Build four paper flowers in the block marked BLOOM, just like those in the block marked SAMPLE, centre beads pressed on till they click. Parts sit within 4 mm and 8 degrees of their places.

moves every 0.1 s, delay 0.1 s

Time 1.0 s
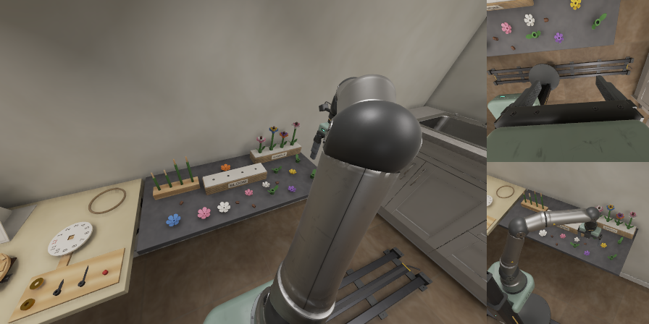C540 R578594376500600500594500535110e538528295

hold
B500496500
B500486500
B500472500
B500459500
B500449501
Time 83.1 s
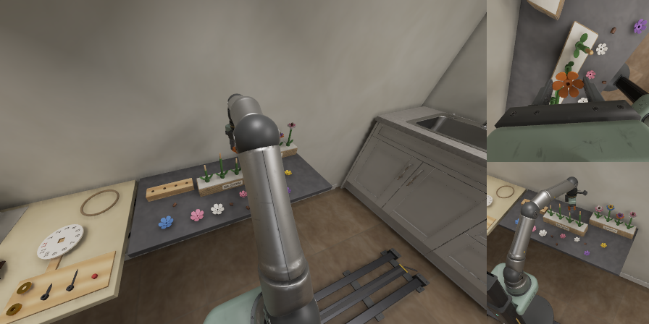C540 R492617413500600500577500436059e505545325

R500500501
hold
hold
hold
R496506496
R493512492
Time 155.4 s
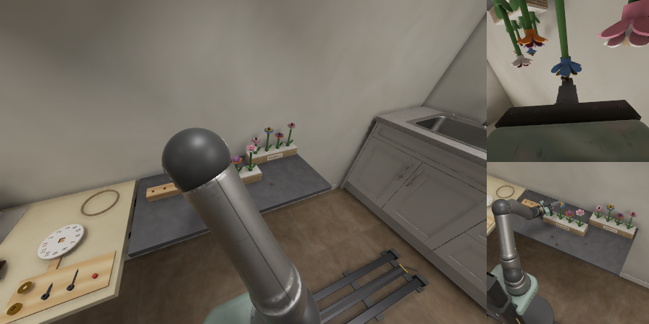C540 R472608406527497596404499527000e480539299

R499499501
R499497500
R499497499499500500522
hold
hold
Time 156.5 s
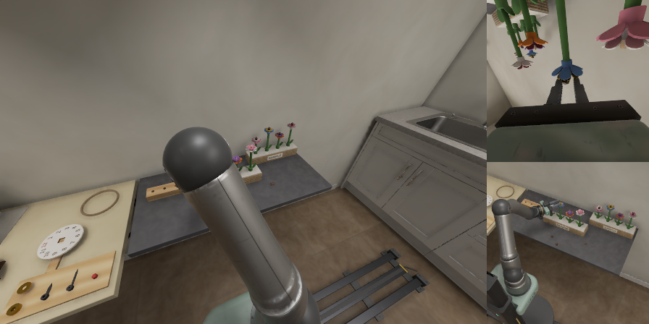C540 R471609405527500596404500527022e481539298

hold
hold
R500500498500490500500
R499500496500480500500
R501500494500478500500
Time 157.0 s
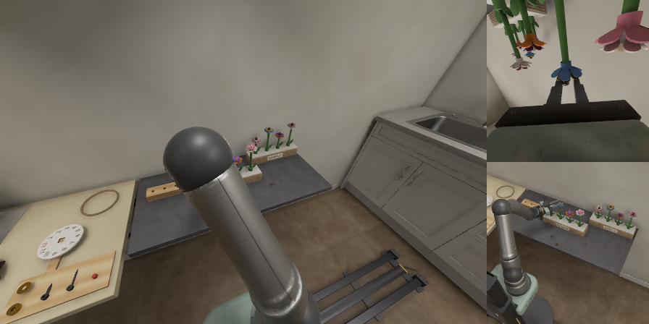C540 R471609405521500598402500521022e483538298

R499502495500480500500
R499501496500487500500
hold
hold
hold
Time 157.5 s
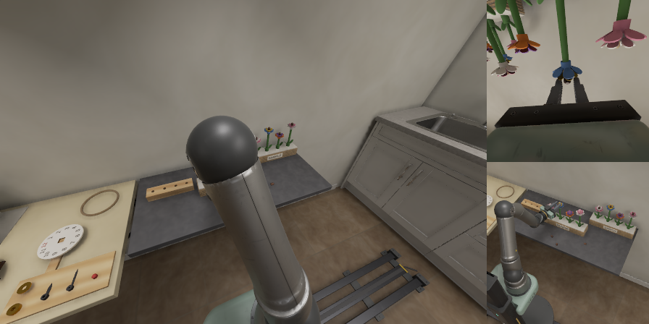C540 R471610403493500600400500493022e491534297

R500501499
R500501498500500500497
R500500498
R500500499500500500497
R500500500500500500497
R500500500500500500497
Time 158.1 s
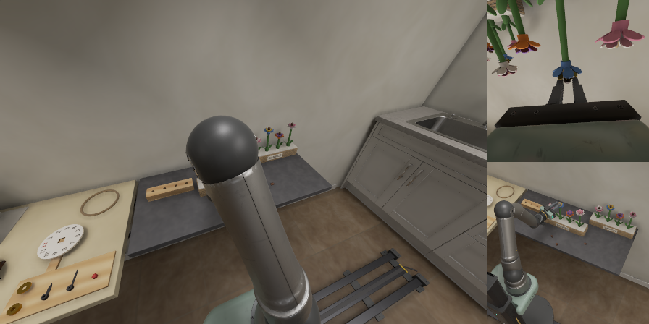C540 R471610402493500600400500493017e491534297

R501500500500500500497
R500500500500500500497
hold
R500500500500500500497
hold
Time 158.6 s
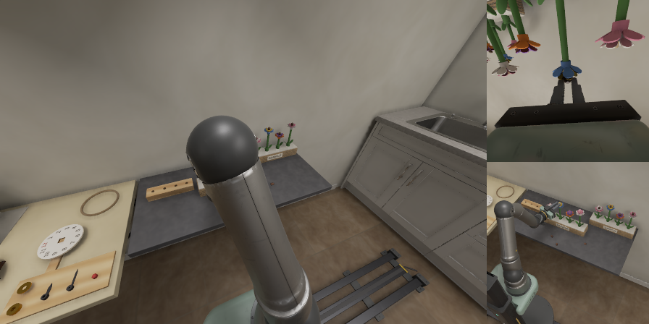C540 R471610402493500600400500493013e491534297

hold
R500498499500500500493
R500495498499500500493
R501492497494501500494
R501492498487501499500
R501493499479500498500
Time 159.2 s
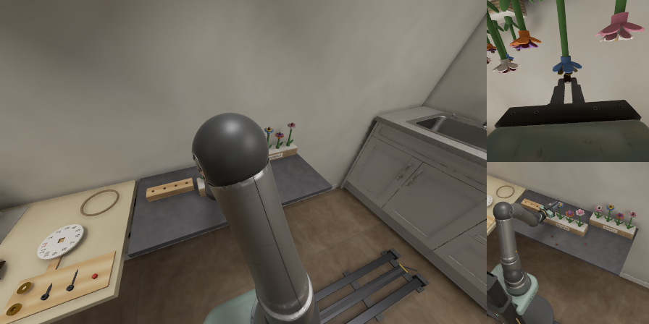C540 R471607401494506600400500494013e494532294

R501495500474500498500
R500497499477500499500
R498499500483499499500
R500500501487500499500
R500500500488500499500
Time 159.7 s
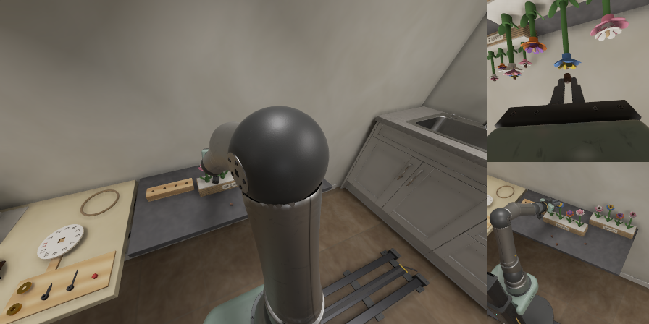C540 R472605401494543590400500494013e506526284

R500500500487500499500
R500500501488500499500
R499501502489500499500
R500501501489500499500
R500501501489500499500
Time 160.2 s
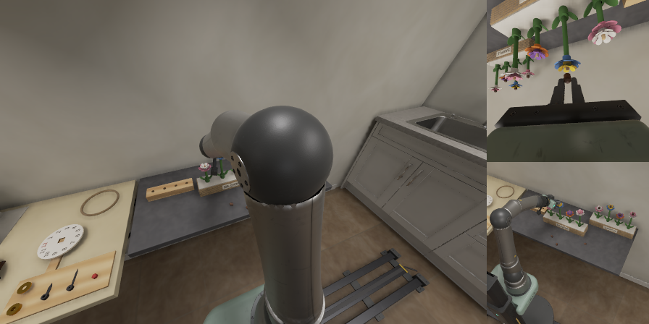C540 R471605402495562578400500494013e507526283

R501501501489500499500
R500502501486500499500e506502514
R500503501480500499500
R500504502477499499500
R498503501480499499500
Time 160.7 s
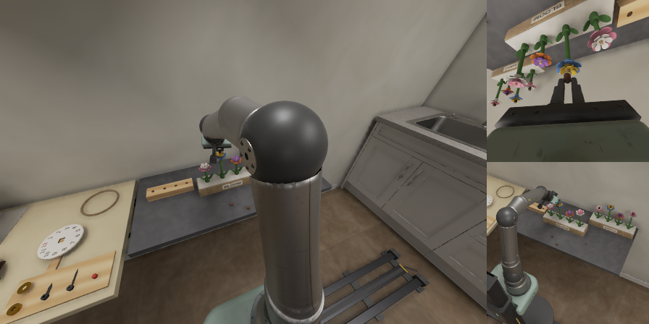C540 R472606403497582557400500494013e509527290

R499502500487499499500
R499501500494500500500
hold
hold
R501500500
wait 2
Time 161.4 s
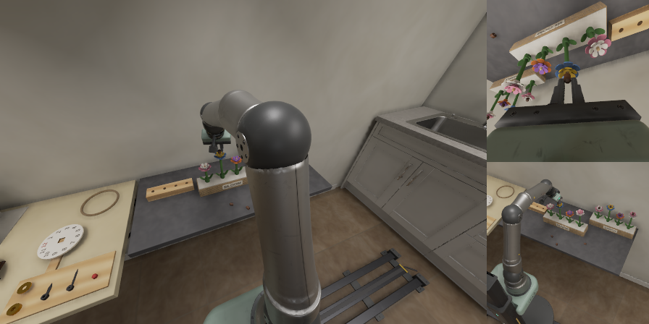C540 R471607403497590543400500493013e508529298

hold
R500504506
R499508512500500501500
R499510510
R500508503
R500504500
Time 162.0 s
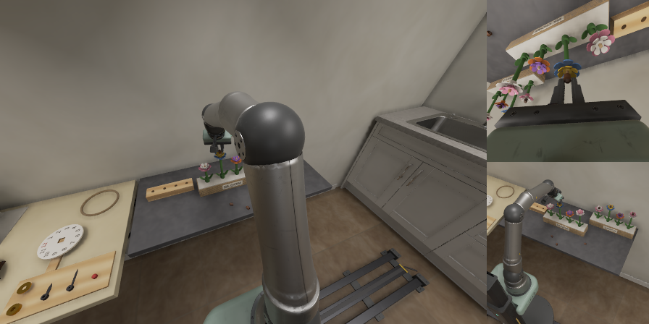C540 R471610406496590543400499493013e507531301

hold
hold
hold
R500503500
R500506500
R500508500
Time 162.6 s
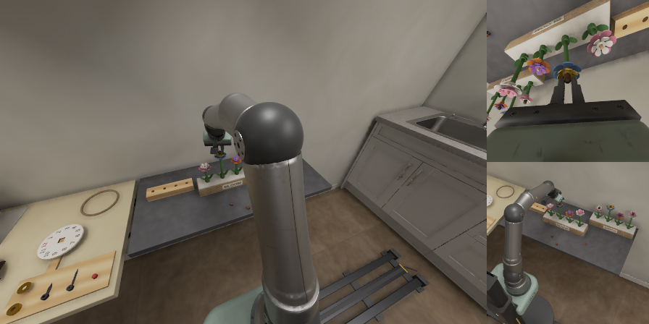C540 R471611406496590543400499493013e507531302

R500509500
R500509500
R500509500499500500500
hold
hold
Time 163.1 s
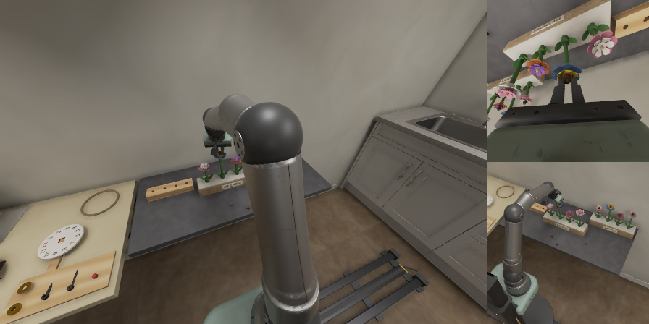C540 R471612407496590544400499493013e507531302

R500504499
R500500499
R500500500
R500500500500500500510
R500500500500500500505
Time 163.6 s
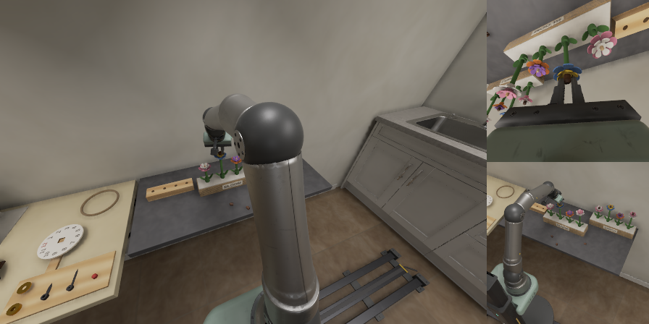C540 R471612406496590543400499493013e507531302

hold
hold
R500499500
R500491499499501501500
R501483496499503502500
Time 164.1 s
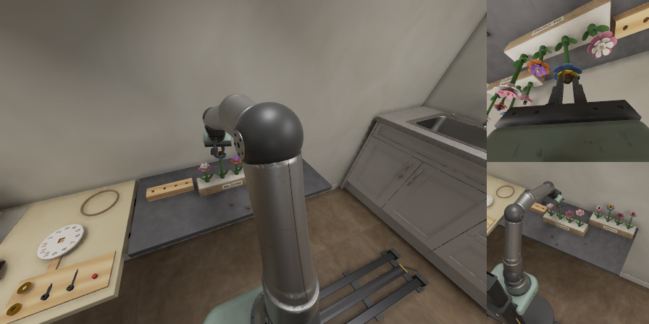C540 R471612406496590543400499493018e507531302

R505482485497508503500
R509485474495515506500
R512494464493522508500
R513504459491527510504
R512514462490529510500
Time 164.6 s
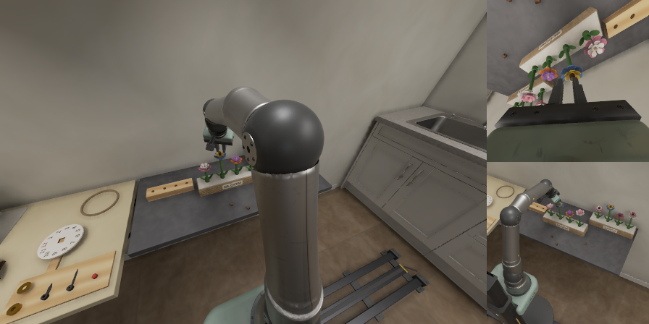C540 R474605396496593537402490516018e511527293

R510521467490530509503
R508528472490531507500
R507531476490532506500
R506535481490532506500
R505537484491531505503
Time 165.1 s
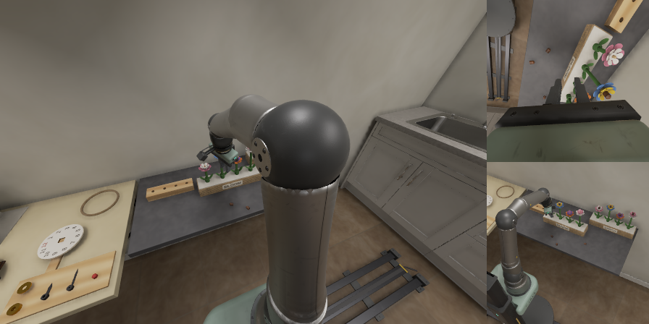C540 R480617378498598522430483569025e513526288

R504539487491531503500
R503541490491531503500
R502544493492529502500
R502544494493526501500e481512524
R501537496495519500500
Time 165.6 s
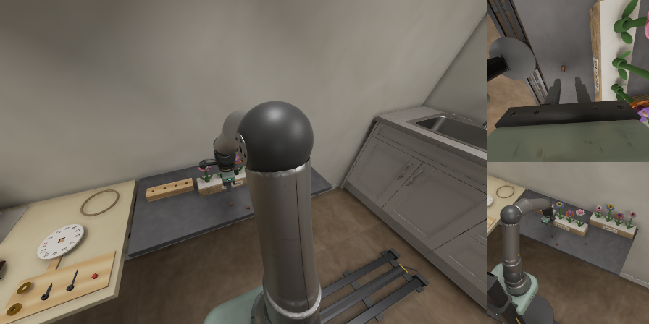C540 R482639371500600506482494598028e507529298

R500527498497512500500
R500514499498506500500
hold
hold
hold
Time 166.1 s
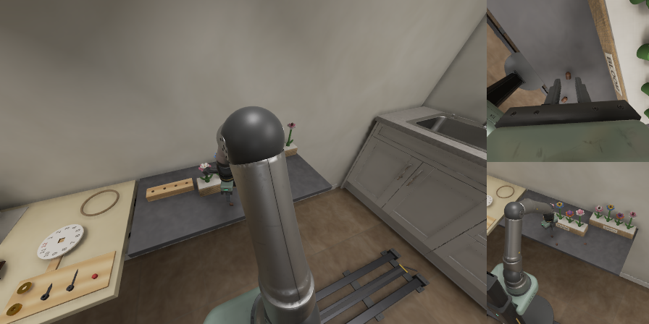C540 R482651370500600500503500600028e502534305

hold
R500511500500499500500
R499522500500498500500
R499528500500498500500
R499528500
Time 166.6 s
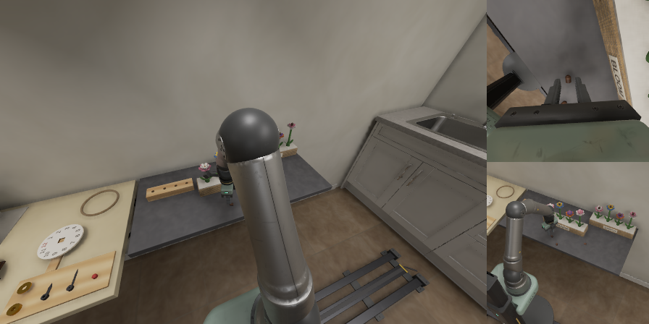C540 R482658370500600500501500600028e500535307

R499522500500499500500
R500514500
R500507500
hold
hold
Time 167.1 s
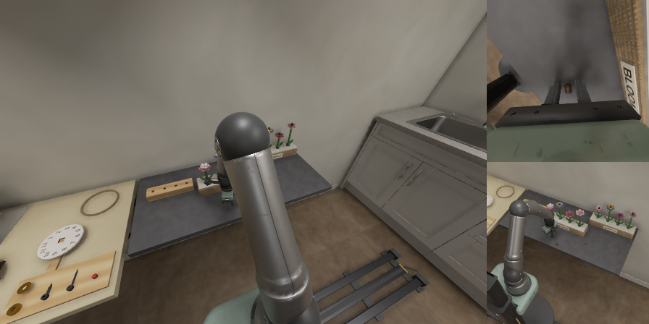C540 R481666370500600500500500600028e498539314

R500500500500500500497
hold
R500500500500500500497
hold
R500500500500500500497
hold
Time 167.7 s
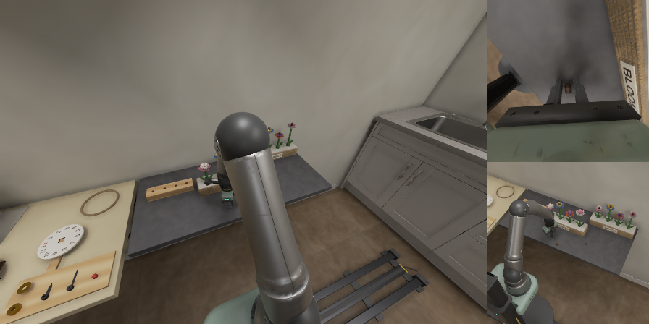C540 R481666370500600500500500600022e498539313

R500500500500500500497
hold
R500500500500500500497
hold
R500500500500500500497
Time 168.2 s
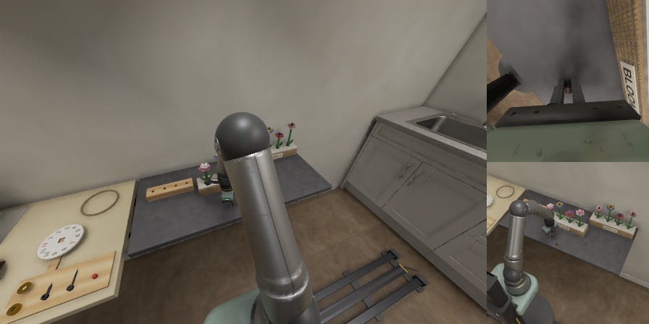C540 R481666370500600500500500600014e498539313

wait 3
R499489501503503501493
R499477502508507502493
R497468505514512503493
R494465509518517505500
R492464511521520508500
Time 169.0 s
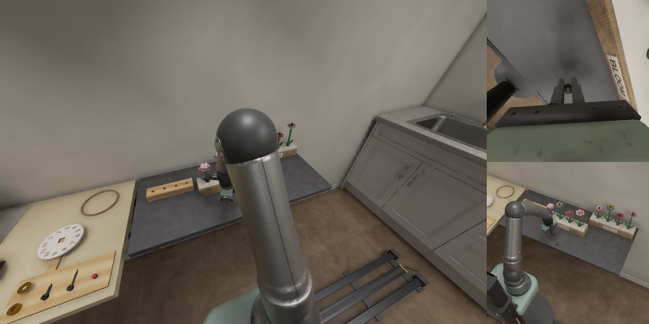C540 R481658372498599512511488599013e500534305

R491466512522520509500
R491473511519517509500
R492480509515513509500
R493483508514512508500
R492483508514512509500
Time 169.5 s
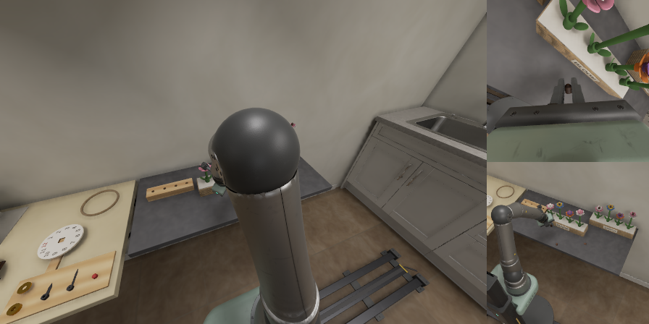C540 R476641377492588547545461580013e501528287

R490483509514511511500
R491482510515511512500
R489480511517512514500
R486476514519513517500
R484473516521513520500
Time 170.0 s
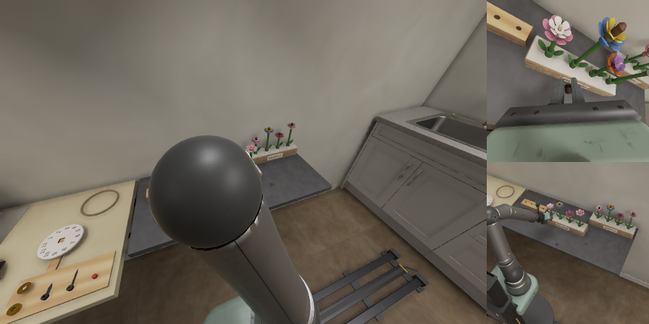C540 R471631382488569572570455555013e488530274

R482474516522512522500
R480475517522510523500
R478477519522508524500
R476483519521506524500
R476491519518504522500
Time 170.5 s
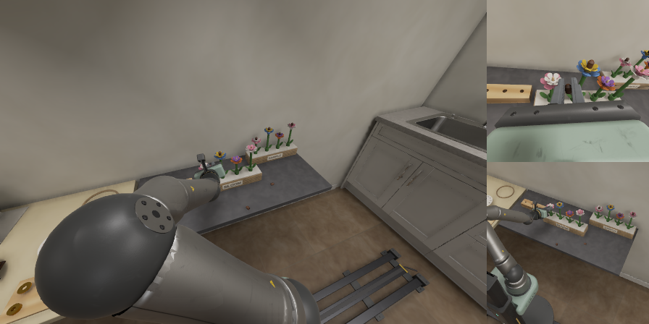C540 R460617392485528595594475522012e466542267

R481501515514502517500
R489510508510501512500
R495511503506500507500
R499506501503500503500
hold
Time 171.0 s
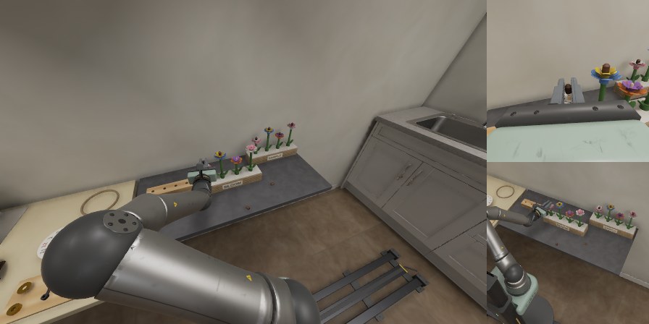C540 R452617398485500599599499515012e451557273

hold
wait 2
R499504500499500500500
R499507501
R500508501
R500506500
